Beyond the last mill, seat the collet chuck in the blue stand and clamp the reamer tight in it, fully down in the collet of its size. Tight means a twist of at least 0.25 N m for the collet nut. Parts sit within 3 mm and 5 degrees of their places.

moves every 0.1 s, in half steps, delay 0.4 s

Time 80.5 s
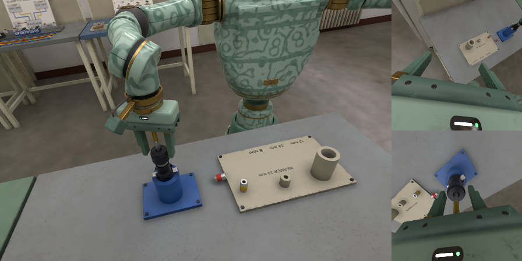C538 R472589341497600500401497511051e453536411 L627538388467573441412498547110e693546446

R500500500500390500500
R500498500500390500500
R500498500503390500500
R499498501501390501500
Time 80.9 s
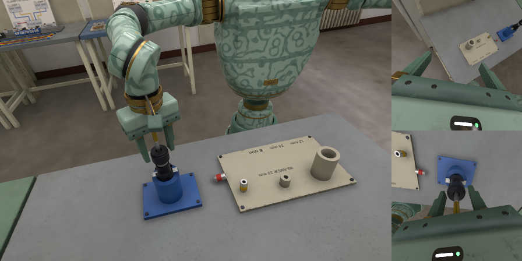C538 R472589341498600500424498436051e453534411 L627538388467573441412498547110e693546446

R500498500500390500500
R500498500500390500500
R500500500503394500500
R501500501501434501500
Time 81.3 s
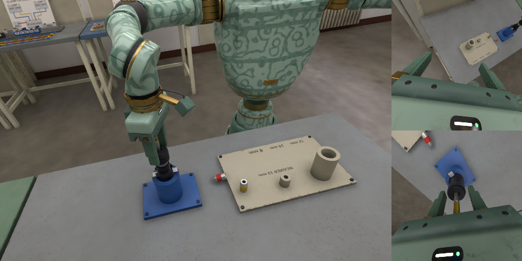C538 R472589341498600500493500400051e454532411 L627538388467573441412498547110e693546446

R500498503500474500500
hold
R499498501500502500460
R500500500500502500460
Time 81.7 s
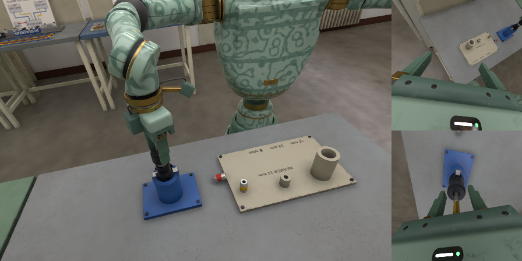C538 R472589341498600500563501423051e454530411 L627538388467573441412498547110e693546446

R500500500500500500461
hold
R500500500500508500500
R500500500500546500500
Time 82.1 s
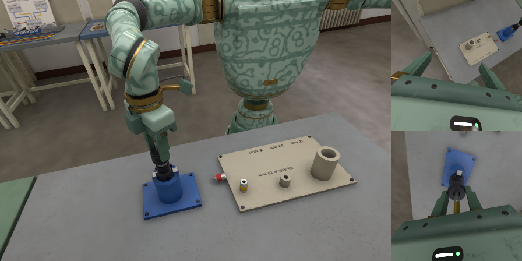C538 R472589341498600500567501425040e454530411 L627538388467573441412498547110e693546446

R500500500499586499500
R500500500499604499500
R500500500497608500500
R500500500497612500500
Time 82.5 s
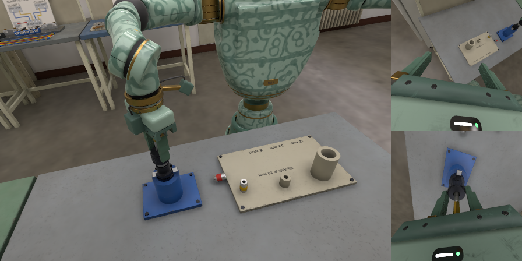C538 R472589341498600500562501422040e454530411 L627538388467573441412498547110e693546446

R500500500497610500500
R500500500497610500500
R500500500497612500500
R500500500497612500500
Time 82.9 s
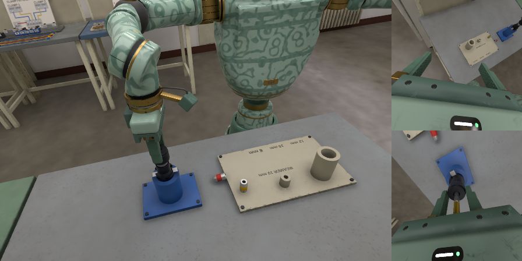C538 R472589341498600501492500400040e454531411 L627538388467573441412498547110e693546446

R500500500496610502500
R499502499497610503500
R499502499499610501500
R499502499499610501500
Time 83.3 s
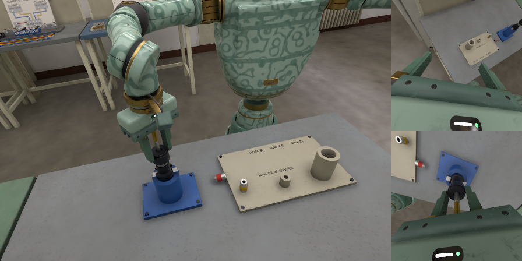C538 R472589341499600501423499437040e454533411 L627538388467573441412498547110e693546446

R499502499499612501500
R497502500499612501500
R497502500499612501500
R497502500499610501500
